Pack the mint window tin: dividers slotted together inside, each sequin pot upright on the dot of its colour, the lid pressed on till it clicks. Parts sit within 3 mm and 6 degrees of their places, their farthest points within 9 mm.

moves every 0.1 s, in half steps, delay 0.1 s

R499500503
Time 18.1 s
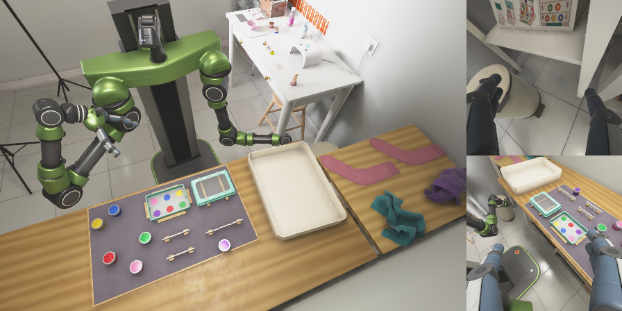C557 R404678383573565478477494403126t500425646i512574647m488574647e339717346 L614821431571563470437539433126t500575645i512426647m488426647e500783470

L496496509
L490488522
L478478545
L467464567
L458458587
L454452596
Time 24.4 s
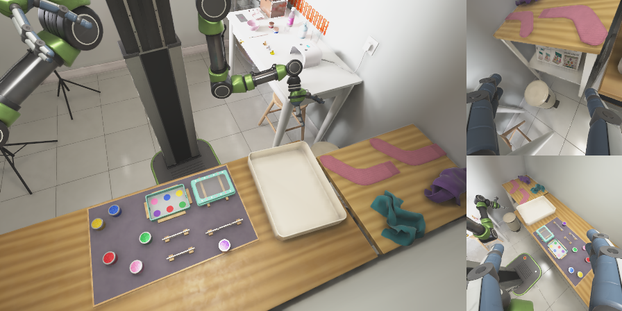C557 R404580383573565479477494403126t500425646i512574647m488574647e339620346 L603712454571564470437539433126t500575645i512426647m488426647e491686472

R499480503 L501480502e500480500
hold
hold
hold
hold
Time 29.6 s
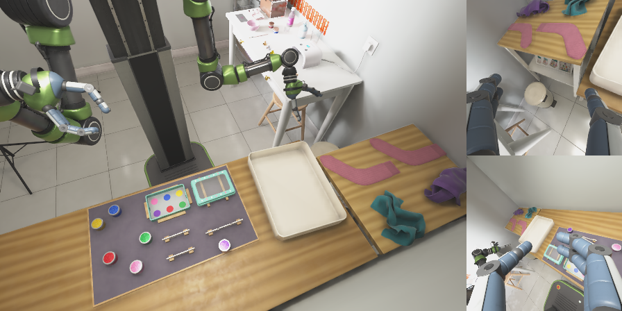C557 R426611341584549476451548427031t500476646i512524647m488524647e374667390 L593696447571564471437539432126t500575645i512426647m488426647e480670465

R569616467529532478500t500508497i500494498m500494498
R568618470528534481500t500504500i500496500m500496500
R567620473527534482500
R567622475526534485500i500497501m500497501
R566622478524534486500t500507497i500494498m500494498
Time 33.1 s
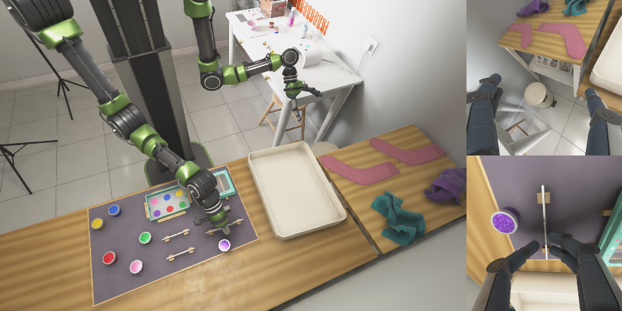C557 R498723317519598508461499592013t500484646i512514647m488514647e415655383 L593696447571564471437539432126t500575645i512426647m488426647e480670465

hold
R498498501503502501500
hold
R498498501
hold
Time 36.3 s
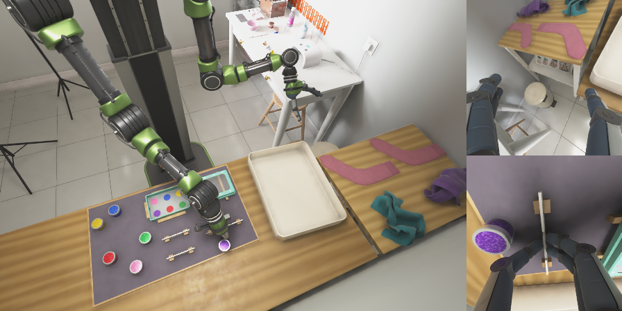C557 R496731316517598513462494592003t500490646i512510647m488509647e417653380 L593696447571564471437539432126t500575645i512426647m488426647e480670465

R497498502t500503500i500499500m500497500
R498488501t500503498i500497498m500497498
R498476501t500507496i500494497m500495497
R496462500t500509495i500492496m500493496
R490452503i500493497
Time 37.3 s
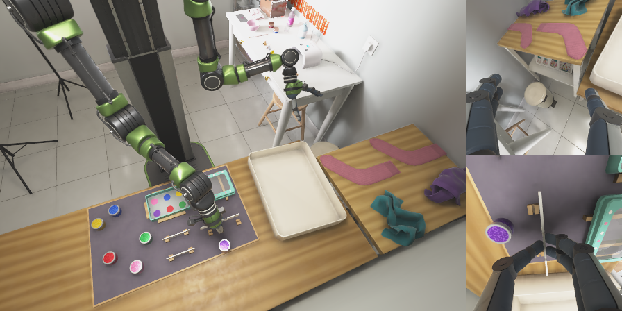C557 R488719320517598514463494593000t500492645i512508646m488508646e408659386 L593696447571564471437539432126t500575645i512426647m488426647e480670465

R389486548
R382492552
R376496553503500501500
R375498556
R375500556
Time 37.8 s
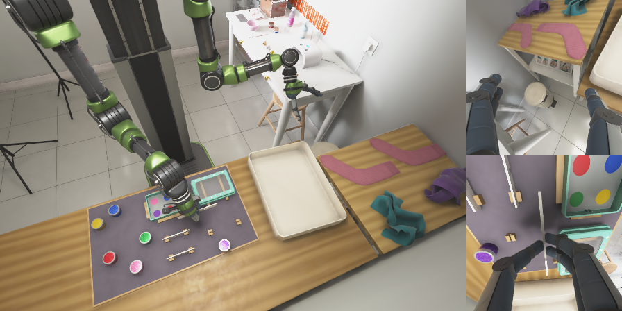C557 R465717330517597515463493592000t500492645i512508646m488508646e390668400 L593696447571564471437539432126t500575645i512426647m488426647e480670465

R379504554
R382508552503500501500
R391518547
R404528542
R430534531501500502500
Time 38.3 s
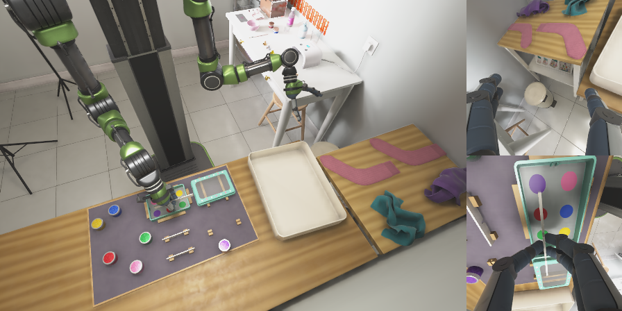C557 R443719340517597516463492592000t500492645i512508646m488508646e375670416 L593696447571564471437539432126t500575645i512426647m488426647e480670465

R456536521
R478526510
R491518505
hold
hold
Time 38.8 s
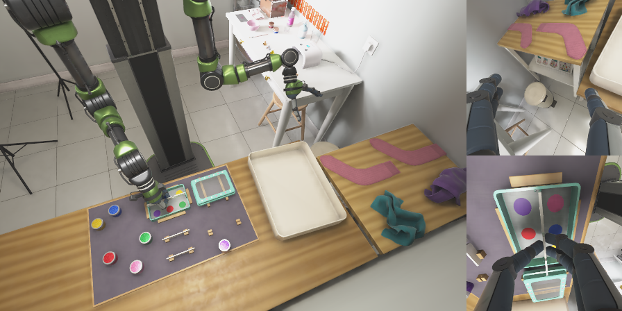C557 R437725342516597516463491592000t500492645i512508646m488508646e372670420 L593696447571564471437539432126t500575645i512426647m488426647e480670465

hold
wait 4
R498504501
R497510502497498499500
R497516502
R497520502
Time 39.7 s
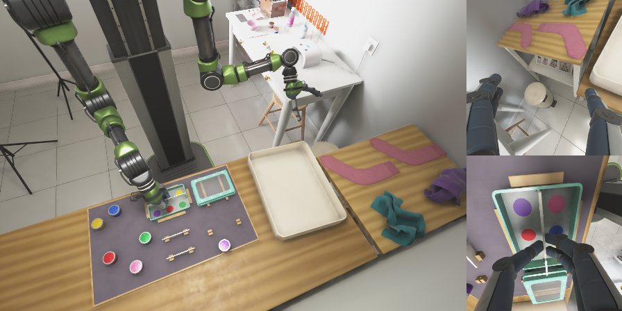C557 R437726342516598515462492592000t500492645i512508646m488508646e372670421 L593696447571564471437539432126t500575645i512426647m488426647e480670465

R498522501
R498524501
R498522501
R498522501
hold
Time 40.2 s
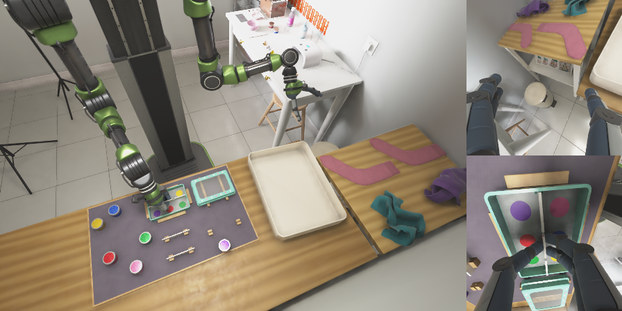C557 R437731342516598515462492592000t500492645i512508646m488508646e372670421 L593696447571564471437539432126t500575645i512426647m488426647e480670465

hold
hold
hold
R498500501t500504499i500496499m500496499
Rt500500501i500499500m500499500
R498498501t500498500i500501500m500501500
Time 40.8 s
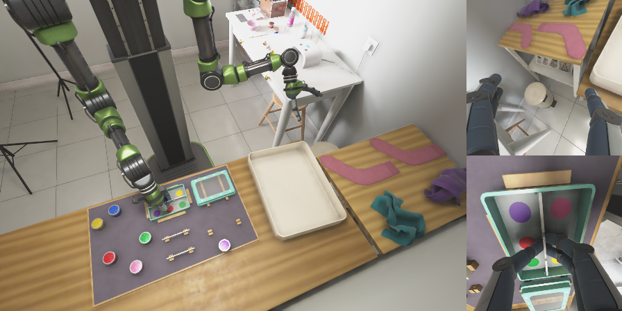C557 R437731342516598515462492592000t500492645i512508647m488508647e372670421 L593696447571564471437539432126t500575645i512426647m488426647e480670465

R498496501t500497500i500503500m500503500
R498484501t500496499i500504499m500504499
R500466500t500495500i500506500m500505500
R506444490
R514430473t500497500i500503500
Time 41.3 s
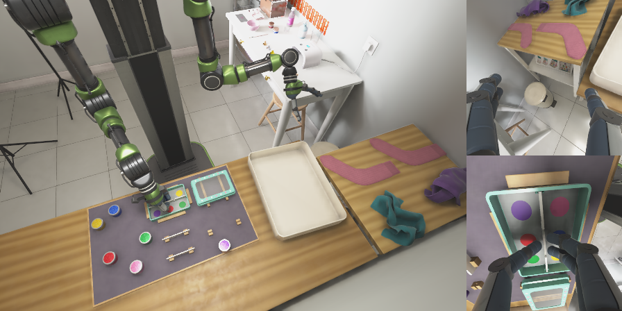C557 R437727342516598515462492592010t500486645i512514647m488513646e372670420 L593696447571564471437539432126t500575645i512426647m488426647e480670465

R531434445499500498500t500498500i500501500m500502500
R544448421497502499500
R556468401
R562484392497502499500
R563500389
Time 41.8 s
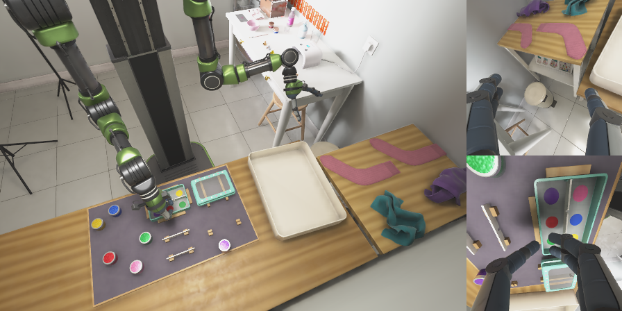C557 R446718326516598514463493593014t500484645i512515647m488515646e382669406 L593696447571564471437539432126t500575645i512426647m488426647e480670465

R559510399
R543518422497502499500
R528522449
R513518474
R506512487
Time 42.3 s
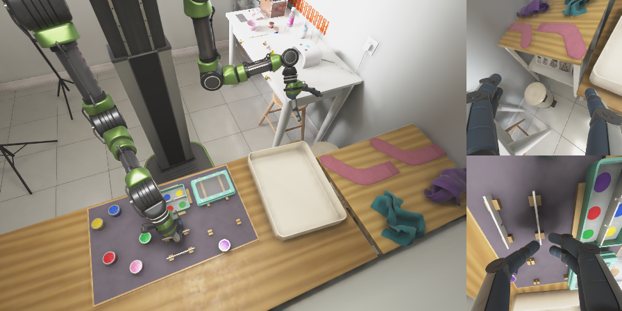C557 R455722311517598513463494593014t500484645i512515647m488515646e391666392 L593696447571564471437539432126t500575645i512426647m488426647e480670465

R502504496499500498500
R499500498
hold
hold
hold
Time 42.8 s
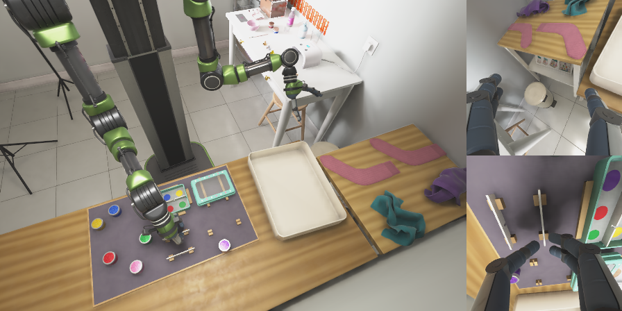C557 R456722311517598513463495593014t500484645i512515647m488515646e392666392 L593696447571564471437539432126t500575645i512426647m488426647e480670465

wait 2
R500512500
R500524500
R500532500
R500534500
R498532501
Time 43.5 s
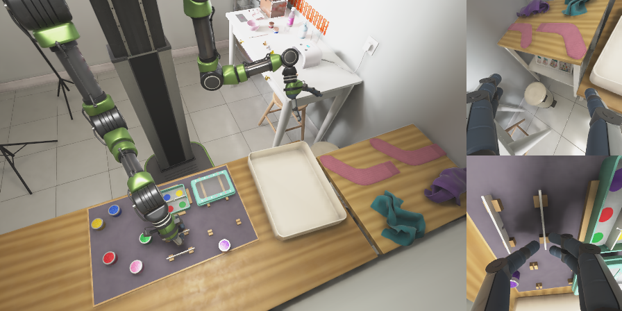C557 R456727310517598513463494593014t500484645i512515647m488515646e392666391 L593696447571564471437539432126t500575645i512426647m488426647e480670465

R498528501
R497518502
R498510501
hold
hold
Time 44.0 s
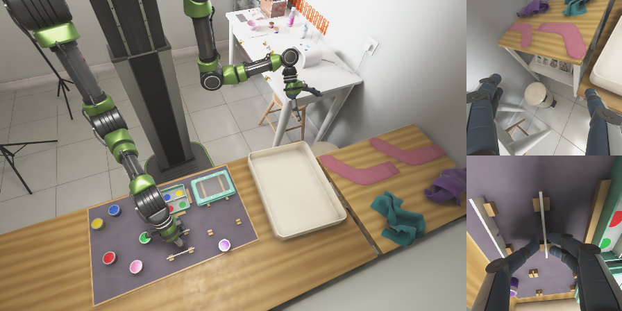C557 R456731310517598513463495593014t500484645i512515647m488515646e392665391 L593696447571564471437539432126t500575645i512426647m488426647e480670465

hold
Rt500503500i500496500m500496500
R498500501t500504500i500495500
Ri500495500m500496500
Rt500504500i500495500m500495500
Rt500504500i500495500m500495500
